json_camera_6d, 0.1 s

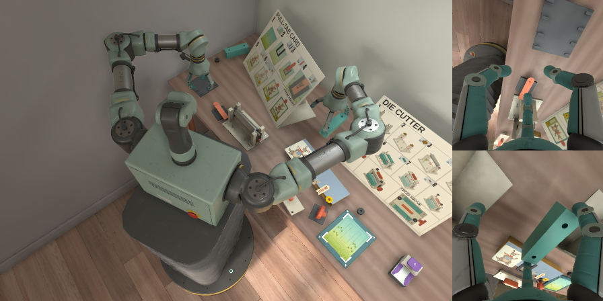R 436 -145 1226, 2 49 87, 65 66 -38, 142, tips 0 -82 147, 73 42 144, -74 42 145. L -112 -303 1295, 1 49 87, 11 -87 48, 62, tips 0 39 147, 34 -20 147, -34 -19 147. Base. Camera 1110, -1 -49 -87
{"right": {"position": [0.436, -0.145, 1.226], "rotation": [0.762, -0.574, 0.301, 0.648, 0.660, -0.381], "gripper": 0.142, "thumb": [0.000, -0.082, 0.147], "index": [0.073, 0.042, 0.144], "middle": [-0.074, 0.042, 0.145]}, "left": {"position": [-0.112, -0.303, 1.295], "rotation": [-0.994, -0.092, 0.064, 0.111, -0.869, 0.483], "gripper": 0.062, "thumb": [0.000, 0.039, 0.147], "index": [0.034, -0.020, 0.147], "middle": [-0.034, -0.019, 0.147]}, "base": [0.000, 0.000, 0.000]}

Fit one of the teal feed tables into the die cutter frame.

{"right": {"position": [0.409, -0.112, 1.186], "rotation": [0.607, -0.696, 0.384, 0.795, 0.522, -0.309], "gripper": 0.142, "thumb": [0.000, -0.082, 0.146], "index": [0.071, 0.042, 0.145], "middle": [-0.072, 0.041, 0.145]}, "left": {"position": [-0.112, -0.303, 1.294], "rotation": [-0.994, -0.092, 0.064, 0.111, -0.869, 0.482], "gripper": 0.062, "thumb": [0.000, 0.040, 0.147], "index": [0.034, -0.019, 0.147], "middle": [-0.034, -0.019, 0.147]}, "base": [0.000, 0.000, 0.000]}
